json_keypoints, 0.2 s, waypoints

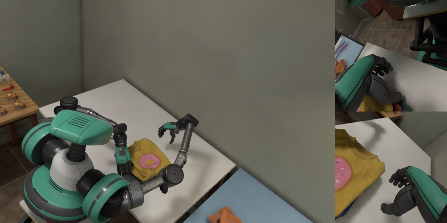R 632 -99 129, -6 0 -100, -4 100 1, 57, tips 15 11 125, 21 83 125, 4 83 125, -12 84 122, -28 86 110. L 340 -30 52, 9 -2 -100, 60 80 4, 57, tips 15 -10 125, 21 -83 125, 4 -83 125, -12 -83 121, -28 -86 109. Base. Camera -354 -625 1197, 69 39 -61, 60 -78 18
{"right": {"points": [638.7, -99.8, 248.6, 633.1, -137.8, 128.6, 630.1, -60.7, 129.1], "thumb": [15.1, 10.6, 124.5], "index": [20.7, 82.8, 125.0], "middle": [3.9, 82.6, 125.3], "ring": [-12.4, 83.9, 121.9], "little": [-27.9, 85.7, 109.6]}, "left": {"points": [329.0, -27.7, 171.2, 362.9, 0.9, 53.2, 316.3, -60.8, 50.2], "thumb": [15.3, -10.4, 124.6], "index": [20.8, -82.7, 125.1], "middle": [4.1, -83.1, 125.5], "ring": [-12.3, -83.4, 121.2], "little": [-27.7, -85.8, 108.9]}, "base": [0.0, 0.0, 0.000]}

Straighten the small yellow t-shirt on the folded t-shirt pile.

{"right": {"points": [638.1, -101.0, 250.6, 631.8, -139.2, 130.5, 628.2, -61.7, 131.1], "index": [20.7, 82.9, 125.0], "middle": [3.8, 82.6, 125.2], "ring": [-12.5, 83.9, 121.8], "little": [-27.9, 85.2, 109.4]}, "left": {"points": [326.2, -27.3, 173.2, 359.8, 1.9, 55.1, 313.8, -61.1, 52.2], "thumb": [14.3, -10.5, 123.6], "index": [20.7, -82.9, 125.1], "middle": [4.2, -83.3, 125.5], "ring": [-12.3, -83.5, 121.1], "little": [-27.6, -85.3, 109.7]}, "base": [0.0, -0.6, 0.001]}
